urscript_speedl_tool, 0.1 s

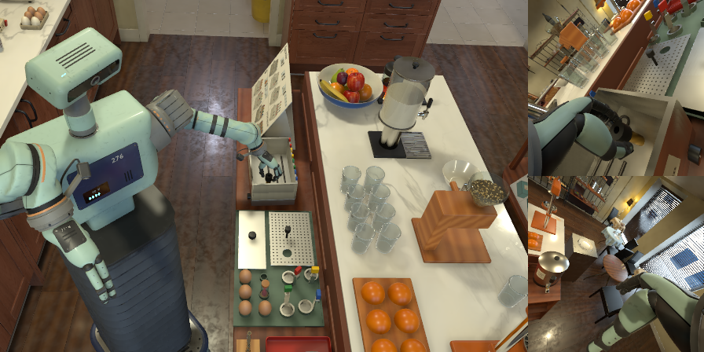R -240 683 389, 0 100 0, 66 0 -75, 81, tips 13 -10 103, 18 89 104, 3 90 105. L 90 1314 1182, -1 100 -1, -94 -1 35, 31, tips 13 -17 105, 18 -61 105, 4 -61 105. Base. Camera 1420, 4 74 67, 100 -5 0

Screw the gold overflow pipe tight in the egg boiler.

speedl(in_tool([-0.004, 0.002, 0.001, 0.00, 0.00, 0.00]), a=5) # right
rq_move(0) # right
set_thumb([0.000, 0.000, 0.000]) # right
set_index([0.000, 0.000, 0.000]) # right
set_middle([0.000, 0.000, 0.000]) # right
speedl(in_tool([0.000, 0.000, 0.000, 0.00, 0.00, 0.00]), a=5) # left
rq_move(156) # left
set_thumb([0.000, 0.000, 0.000]) # left
set_index([0.000, 0.000, 0.000]) # left
set_middle([0.000, 0.000, 0.000]) # left
set_base([0.000, 0.000, 0.00])
